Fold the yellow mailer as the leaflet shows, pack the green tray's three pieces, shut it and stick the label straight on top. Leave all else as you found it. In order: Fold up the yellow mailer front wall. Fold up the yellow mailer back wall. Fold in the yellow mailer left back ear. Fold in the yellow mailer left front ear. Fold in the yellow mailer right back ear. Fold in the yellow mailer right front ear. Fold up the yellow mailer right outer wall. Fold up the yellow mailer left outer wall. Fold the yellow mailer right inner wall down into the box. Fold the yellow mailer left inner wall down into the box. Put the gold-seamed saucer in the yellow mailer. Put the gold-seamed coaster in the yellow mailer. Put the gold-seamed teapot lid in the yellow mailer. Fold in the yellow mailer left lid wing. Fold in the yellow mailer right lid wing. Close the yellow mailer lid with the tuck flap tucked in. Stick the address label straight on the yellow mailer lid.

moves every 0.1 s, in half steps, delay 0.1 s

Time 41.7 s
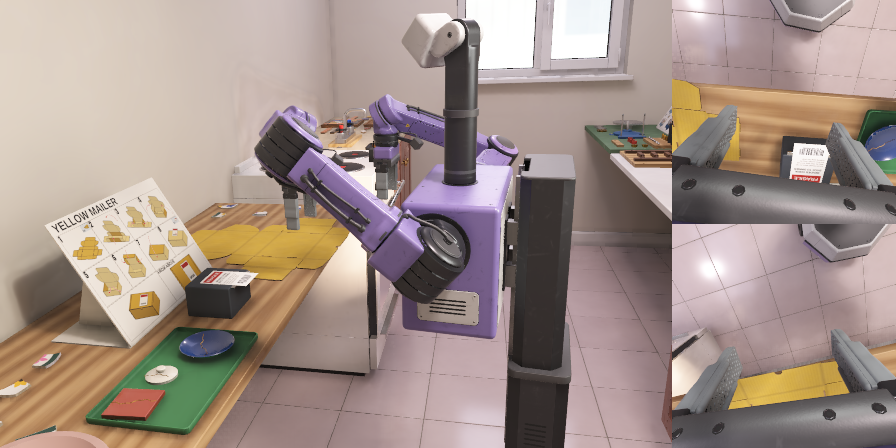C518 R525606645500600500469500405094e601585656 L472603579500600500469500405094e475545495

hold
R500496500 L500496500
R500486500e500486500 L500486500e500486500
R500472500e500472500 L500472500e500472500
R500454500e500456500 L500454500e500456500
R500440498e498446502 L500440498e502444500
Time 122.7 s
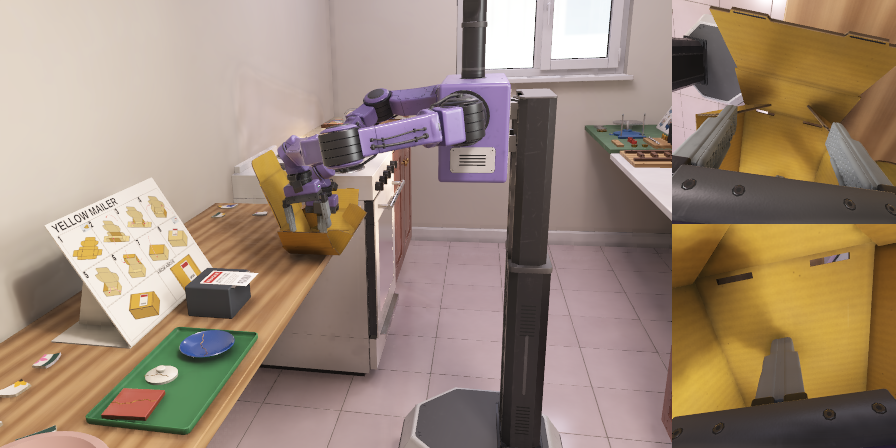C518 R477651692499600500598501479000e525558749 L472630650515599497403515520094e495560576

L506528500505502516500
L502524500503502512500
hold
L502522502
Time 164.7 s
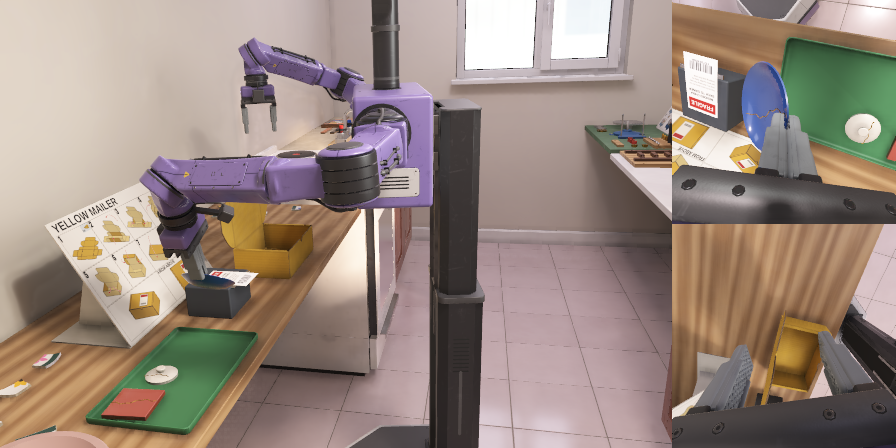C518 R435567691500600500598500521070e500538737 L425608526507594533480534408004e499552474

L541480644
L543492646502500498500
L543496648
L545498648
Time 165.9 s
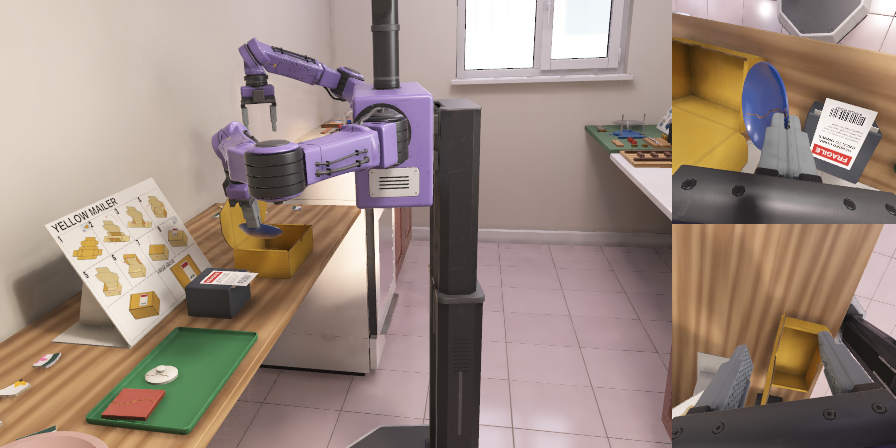C518 R435567691500600501598500521070e500538737 L443606588507594533480534408004e470553490

L522510653e404502625
L514512653e413502634
L508516655e425508638
L506516655e437510643
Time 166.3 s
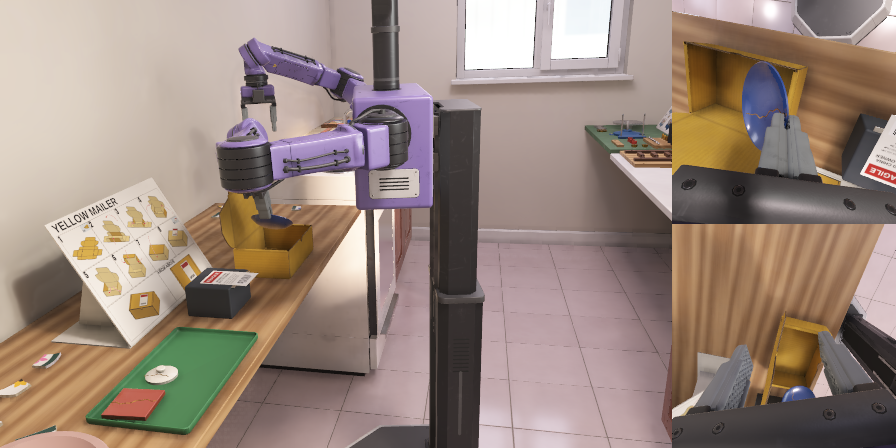C518 R435567691500600501598500521070e500539737 L447607611508594533480534408004e455553507

L504520654e448510648
L504530648e463518644
L501540638e475522633
L499566604e489540604
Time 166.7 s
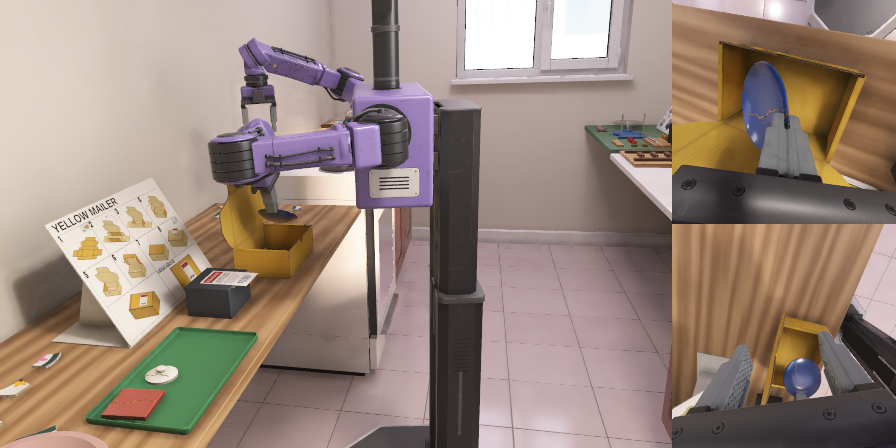C518 R435567691500600501598500521070e500538737 L448611634508594533480534408004e446555529

L495592566e499554566
L493612528e506566532
L492620504e509566512
L490614492e512564501
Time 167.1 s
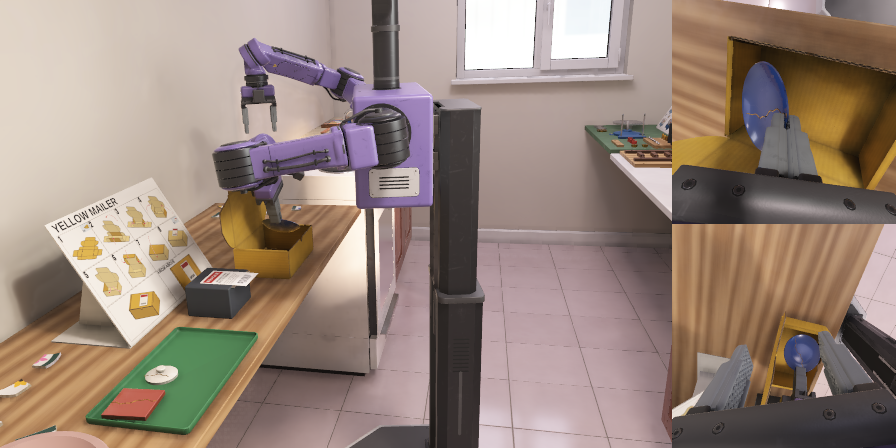C518 R435567691500600500598500521070e500538737 L448623645508594533480534408004e445561542

L491604484e512556495
L493590482e512550491
L495580480e513542489
L497566482e510534491
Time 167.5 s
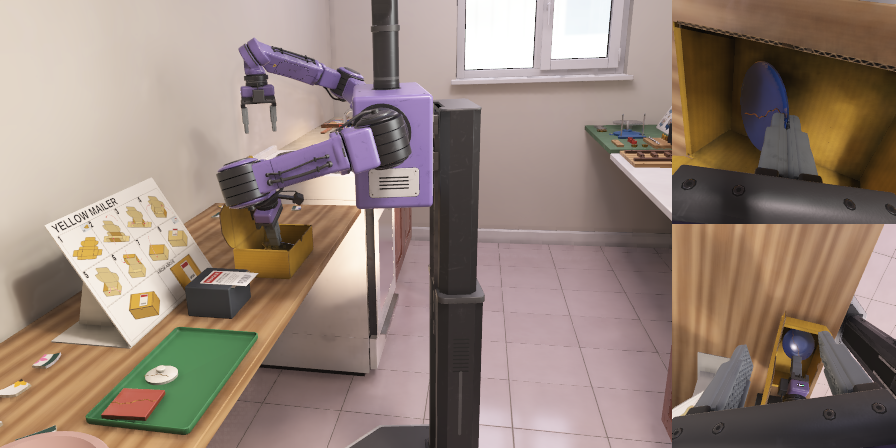C518 R435567691500600500598500521070e500538737 L446638643508594534480535408004e447570542

L499558486498500500510e508526498
L498540492e506518502
L498520500
hold
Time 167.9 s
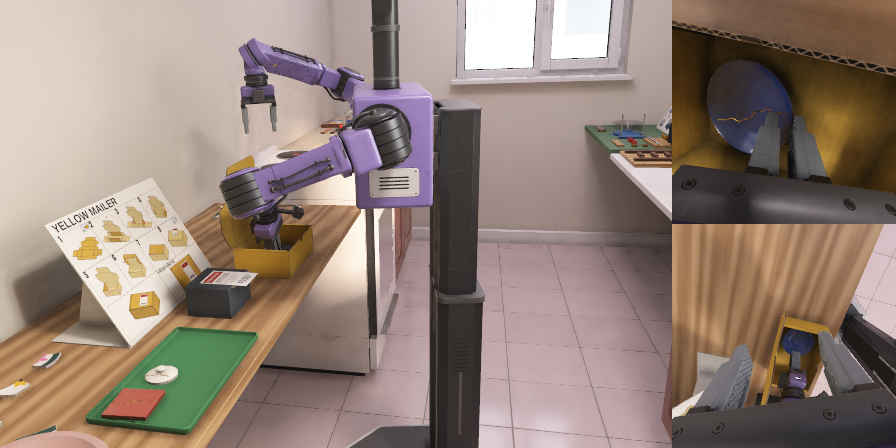C518 R435567691500600500598500521070e500538737 L446647641508594534480535408015e448575541

L500502500
hold
hold
hold
L500484500500500500507
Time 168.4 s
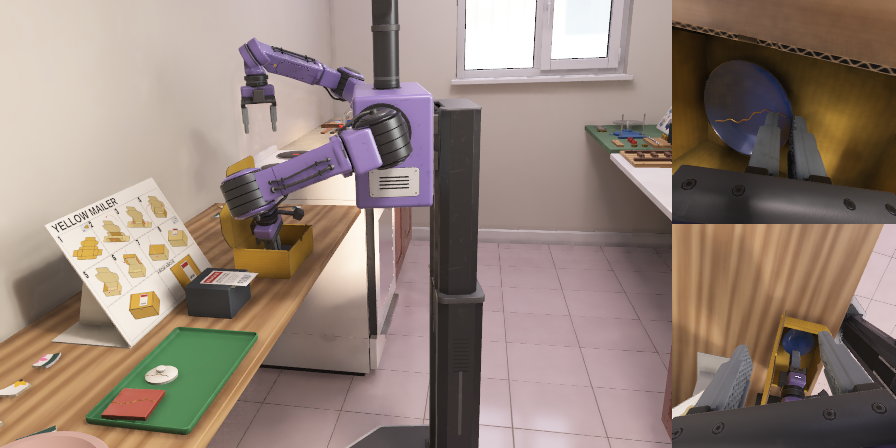C518 R435567691500600500598500521070e500538737 L446647641508594534480534408015e448575541

L502464498500500502511
L504430492e489462483
L511404483500500500505e487448473
L514382467500502500500e488436457
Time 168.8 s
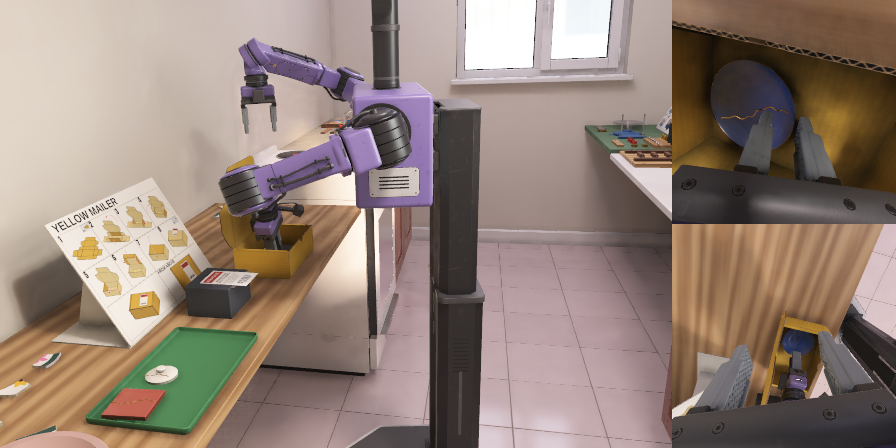C518 R435567691500600500598500521070e500538737 L446643641507594534480534408026e447573541

L515378451498506500504e493430444
L510398418498516502500e504442418
L506430388496524504504e517458397
L501460362494532506500e530470381
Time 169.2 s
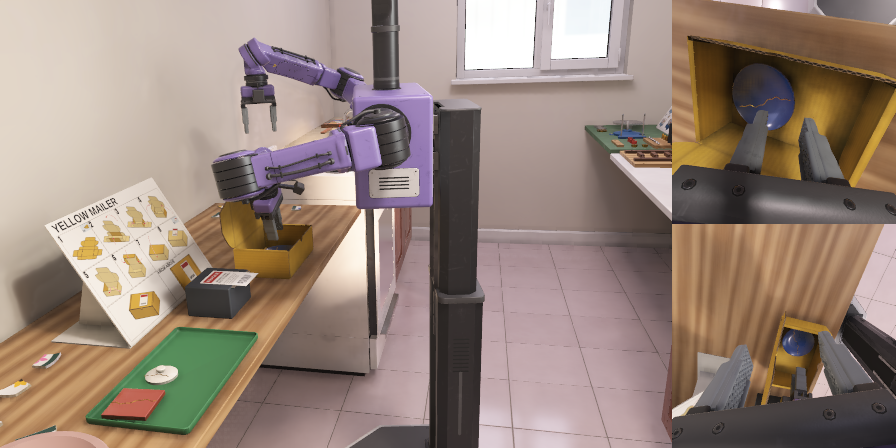C518 R435567691500600500598500521070e500538737 L448626635507594533478534409035e446563533

L496476350494536508504e542478374
L492484345494538508500e555486373
L488490343494540508504e564488377
L482492345494540508500e572490384
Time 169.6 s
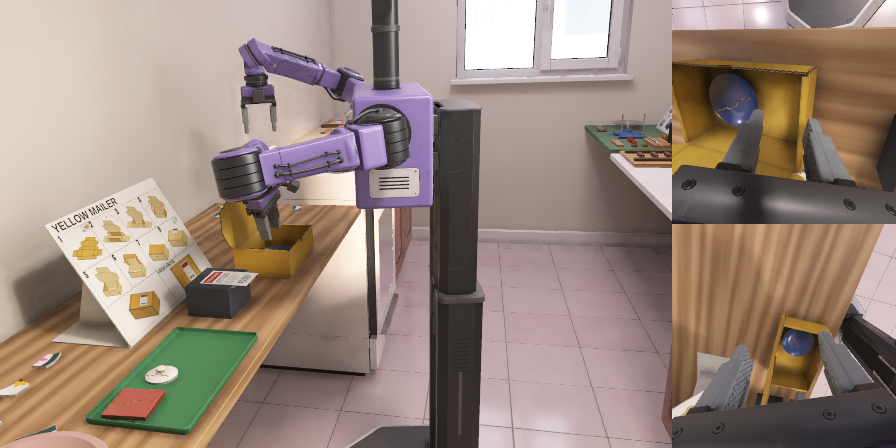C518 R435567691500600500598500521070e500538737 L447621614509595530462531413043e451559515

L474496344492540508504e578492390
L466498346492540508500e579494404
L458500348492540508504
L452500349492540508500
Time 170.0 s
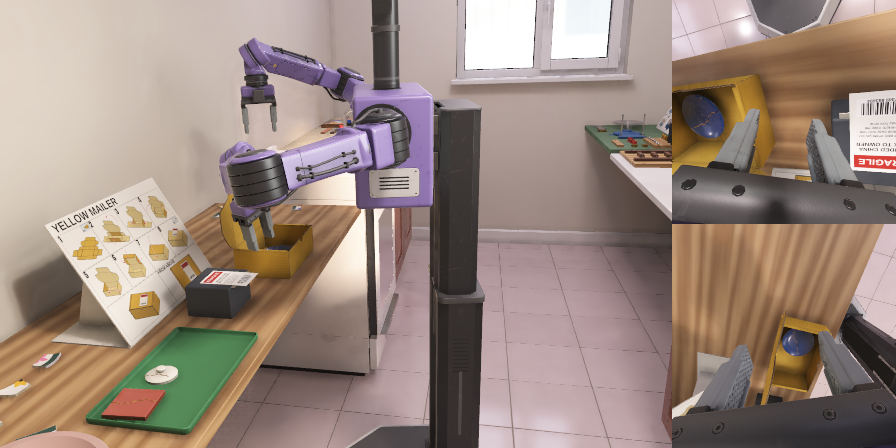C518 R435567691500600500598500521070e500538737 L444620591510596525444526422051e462558498

L450502349492540508504
L448502349494538508500e573494444
L448502349494538508504e569494451
L446502349494538508500e564500459
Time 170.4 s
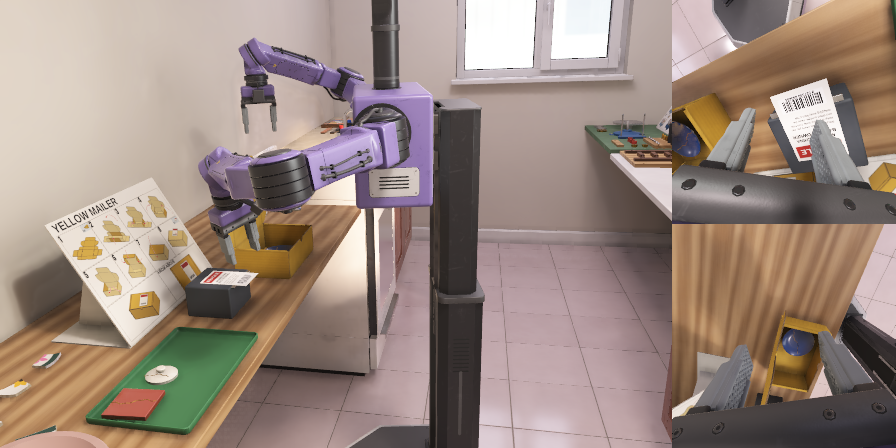C518 R435567691500600500598500521070e500538737 L436620570510598519428521434059e473556487

L446502349492538508504
L446502349492538508500
L447504351492538508504
L449506351494538508500
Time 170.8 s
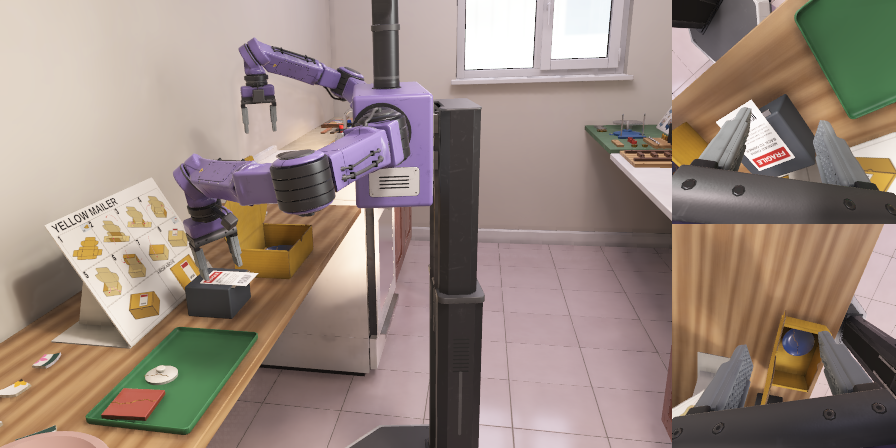C518 R435567691500600500598500521070e500538737 L428620547510598515416516449067e482556481

L449508351494538508505
L451512351494538508500e529504487
L452514349493538510504
L454518349493538510500
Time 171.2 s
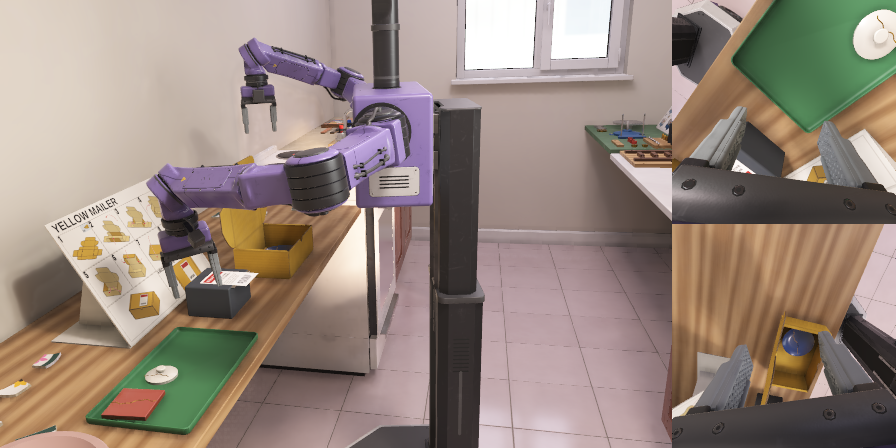C518 R435567691500600500598500521070e500538737 L420621525508599510407511466076e488555478

L456522350492538510504
L455524352492538510500
L457528352492538508504
L457528352494538508500
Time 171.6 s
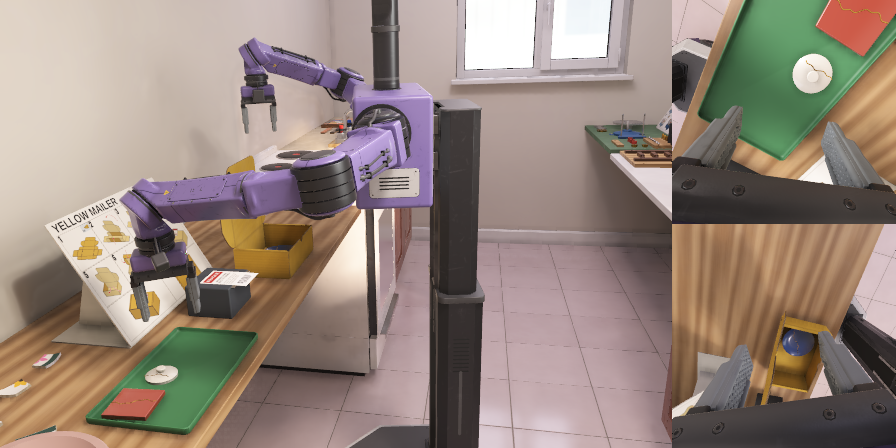C518 R435567691500600500598500521070e500539737 L412624501505600505401505487088e490556478

L457528356494538508500e484516509
L461526370494534508500
L468522390494530508500
L480516425
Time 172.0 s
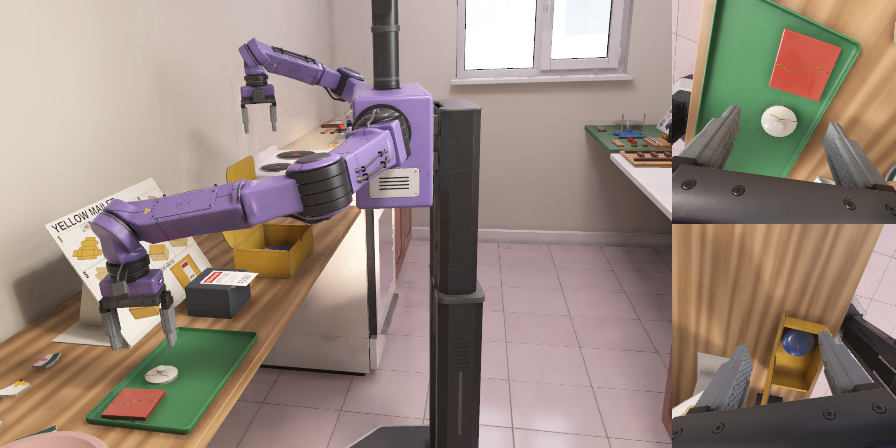C518 R435567691500600500598500521070e500538737 L406628482503600502400502504088e488558479

L488508459498512504503
hold
L496500496498502502500
hold
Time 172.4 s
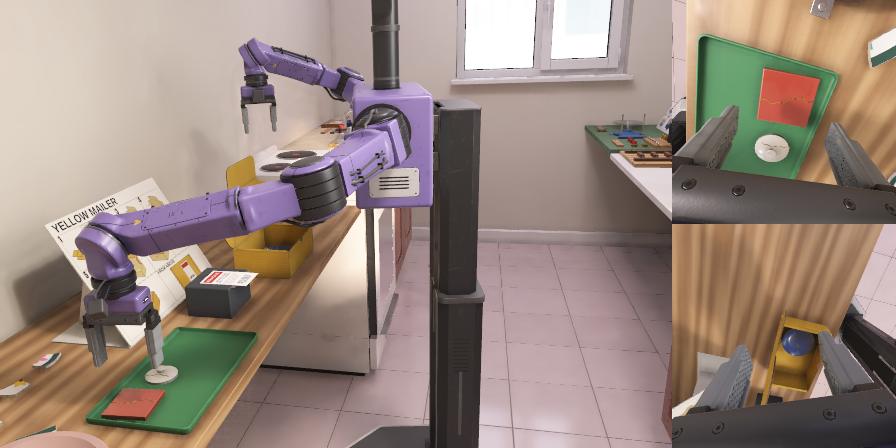C518 R435567691500600500598500521070e500538737 L404630472500600501401500513091e486559480

hold
L500500500
hold
hold
L500526500
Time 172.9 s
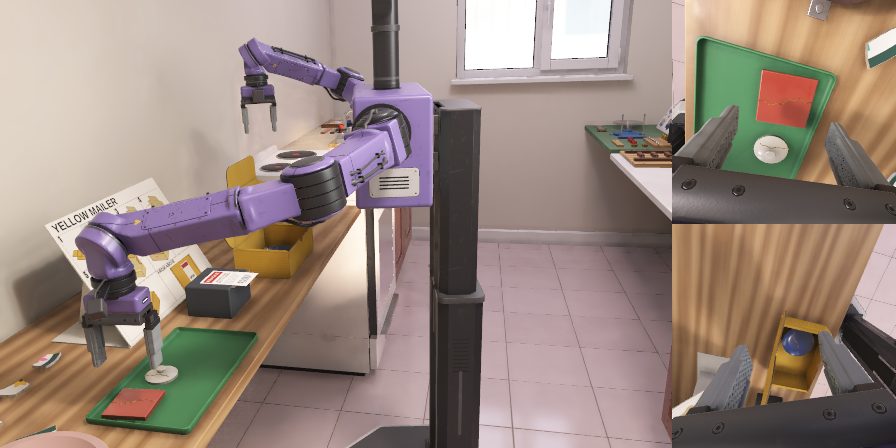C518 R435567691500600500598500521070e500538737 L404630472500600500401500513091e486559480

L500554502
L500588502
L500602502
L500596500
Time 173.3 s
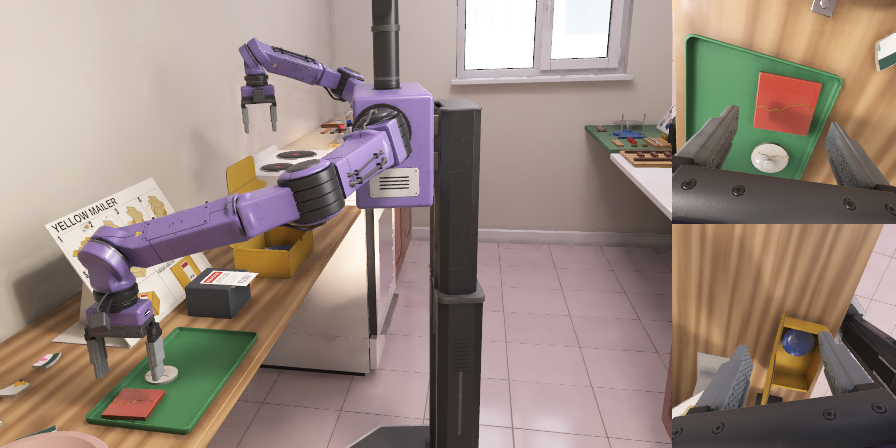C518 R435567691500600500598500521070e500538737 L404637473500600500401500513091e485560480

L500578500
L500548500
hold
hold
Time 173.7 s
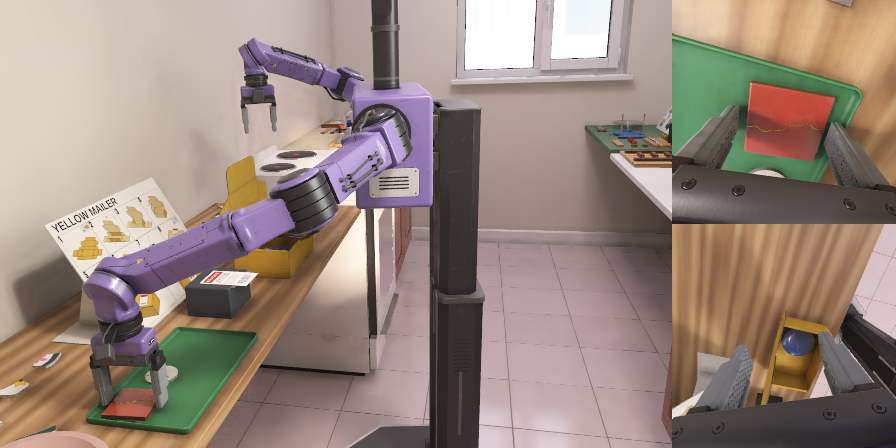C518 R435567691500600500598500521070e500538737 L403649473500600500401500513091e481564483

L500502500500500500477
hold
hold
hold
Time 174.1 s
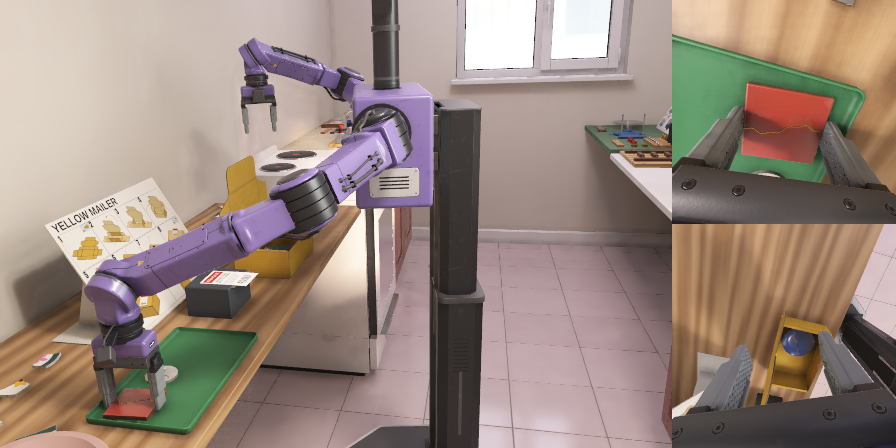C518 R435567691500600500598500521070e500538737 L404650472500600500401500513080e481565483

L500496500
L500468500
L500438500e521484487
L500414500
L502410502
L502430500
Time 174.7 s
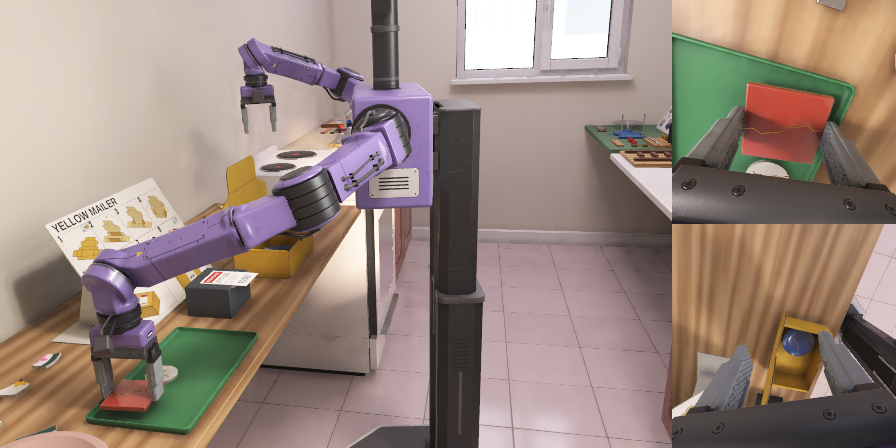C518 R435567691500600501598500521070e500539737 L403643472500600500401500513080e483563481

hold
hold
L500494500
hold
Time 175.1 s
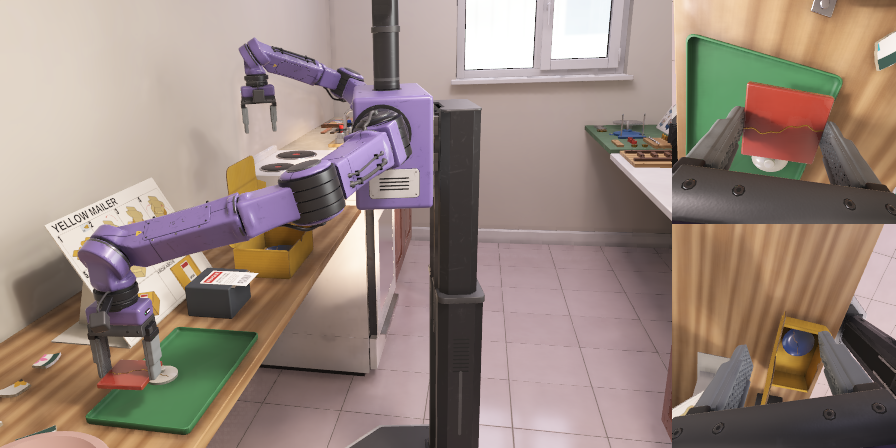C518 R435567691500600500598500521070e500539737 L404635472500600500401500513080e485560480

hold
hold
hold
L507492524
L513482551500502500500
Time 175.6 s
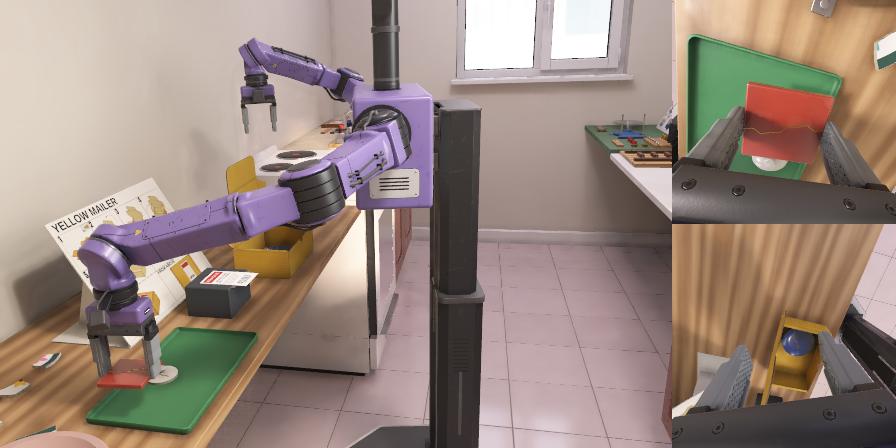C518 R435567691500600500598500521070e500539737 L404635473500600500401500513080e485560480

L524470587
L532460614
L539454632500502500500
L543450640
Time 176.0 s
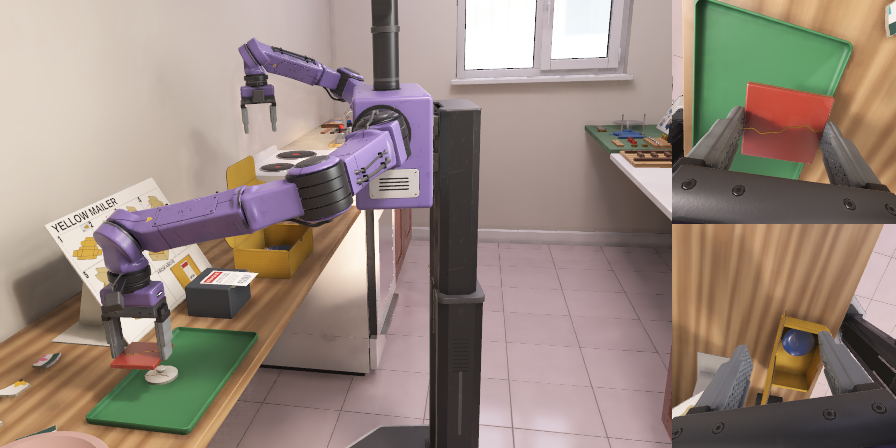C518 R435567691500600501598500521070e500539737 L407631485500600499401500514080e488558478

L543452642502504500500
L545452642e508496498
L545456644
L547462647
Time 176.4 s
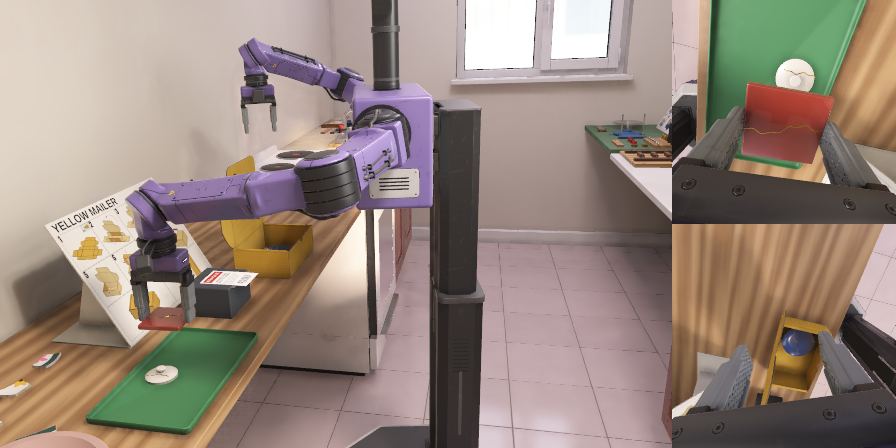C518 R435567691500600501598500521070e500539737 L413623505499600500401499515080e491556477

L549468647500502498500
L549474649
L551480649500504498500
L553486647
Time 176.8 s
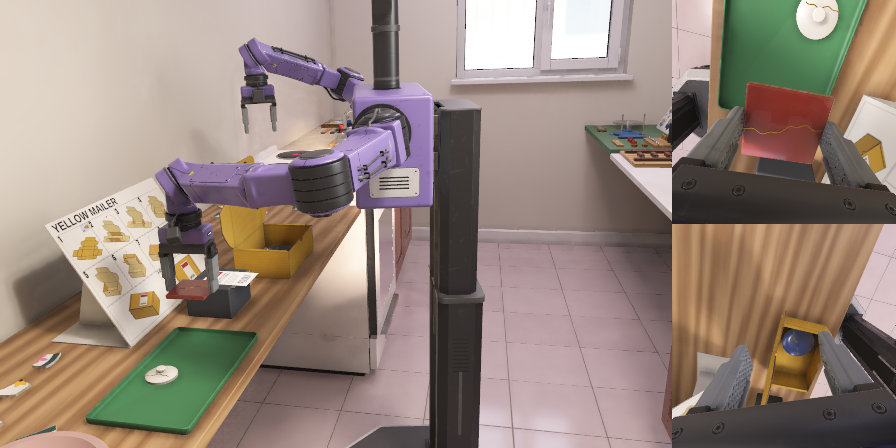C518 R435567691500600500598500521070e500538737 L420619527500600500401500516080e489556478

L555492647e442506529
L557494647502502500500e436512537
L557498645
L557498645502502500500
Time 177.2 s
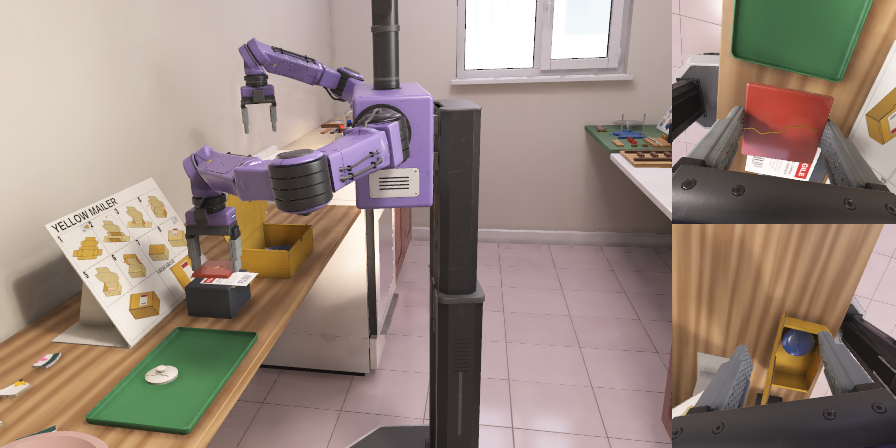C518 R435567691500600501598500521070e500538737 L428618549500600499401500517080e481556482

L555498645
L555498647500504500500e410502576
L555500647e407504591
L553500647e409504603
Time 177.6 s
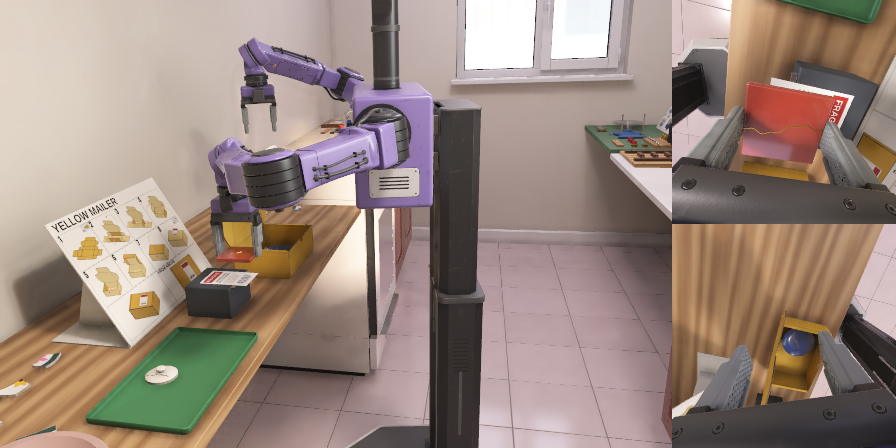C518 R435567691500600501598500521070e500538737 L437617571500600500402500518080e468557491

L549504649e412504616
L540508650502502500500e420508624
L528516652e427508638
L516522653502504500500e439516641
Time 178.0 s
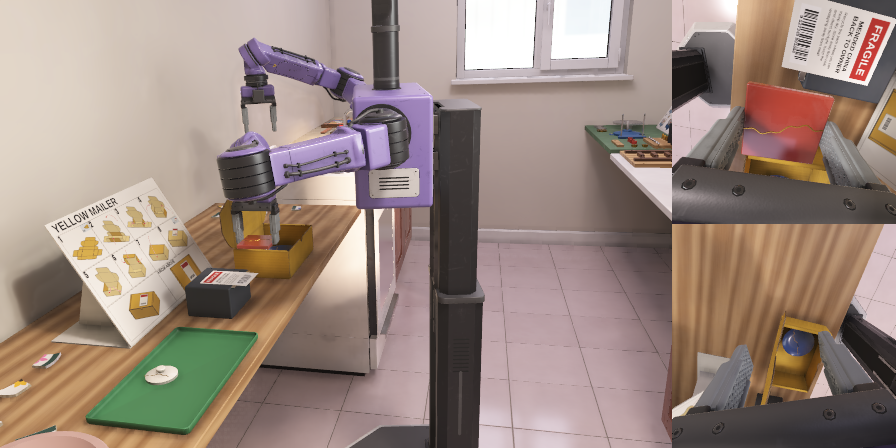C518 R435567691500600501598500521070e500538737 L444618593500600499402500519080e455557507

L504528652e450518648
L496532650e465526646
L493544640502502500500e479536637
L492560624
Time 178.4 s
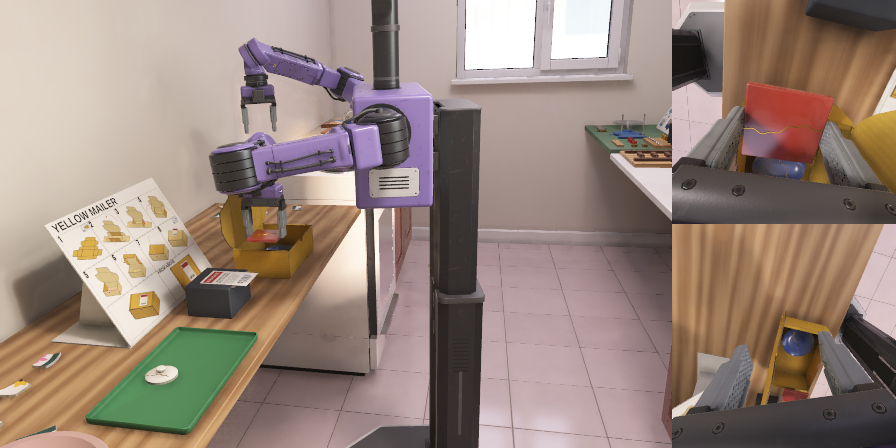C518 R435567691500600501598500521070e500538737 L445622615500600499402500521080e446560529

L496584586
L500604548e511564553
L501614518e515566525
L502612504e517568511
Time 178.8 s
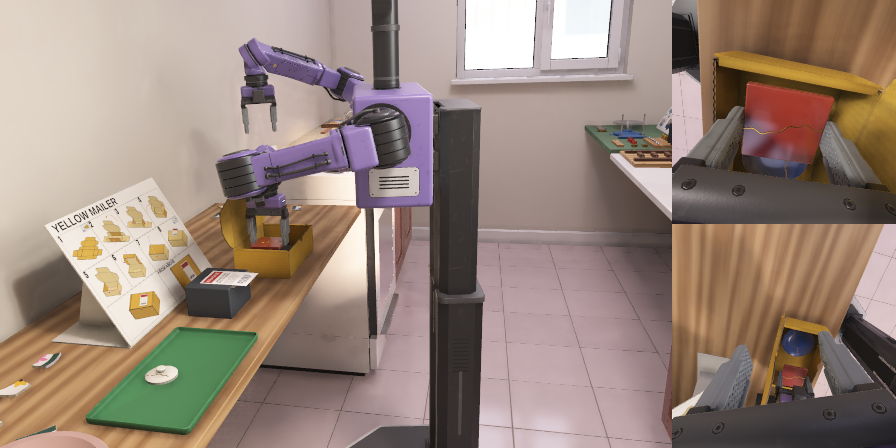C518 R435567691500600500598500521070e500538737 L444634629500600499402500521080e446566545

L500594498e516554505
L500570498500500500511e514542503
L500542498
hold
